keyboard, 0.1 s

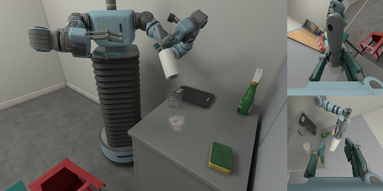R -95 104 523, 96 15 24, 22 -92 -31, 58. L 65 106 554, -73 33 -59, -23 70 68, 23. Camera 458, -1 50 86, 100 1 0

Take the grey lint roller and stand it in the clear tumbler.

L> d10 f4 w10 i4 j1 x23
